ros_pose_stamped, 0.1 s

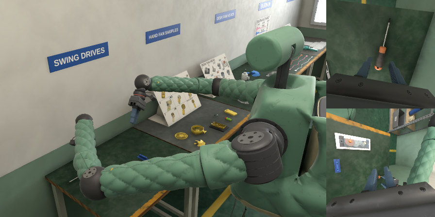R 729 -109 297, -5 63 -78, -7 77 63, 20. L 930 34 101, 0 4 -100, 94 -34 -1, 48. Base. Camera 14 1001 1022, 39 -80 -45, -90 -44 0
right_pose: {position: {x: 0.7289, y: -0.1091, z: 0.2967}, orientation: {x: 0.041, y: -0.941, z: -0.335, w: 0.014}}
right_gripper: {position: 0.0200}
left_pose: {position: {x: 0.9302, y: 0.0337, z: 0.1015}, orientation: {x: -0.819, y: -0.573, z: -0.014, w: 0.016}}
left_gripper: {position: 0.0481}
base: {forward: 0.0000, left: 0.0000, turn_left: 0.000}

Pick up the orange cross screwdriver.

right_pose: {position: {x: 0.7285, y: -0.1090, z: 0.2969}, orientation: {x: 0.041, y: -0.941, z: -0.335, w: 0.014}}
left_pose: {position: {x: 0.9334, y: 0.0336, z: 0.0698}, orientation: {x: -0.819, y: -0.573, z: -0.017, w: 0.015}}
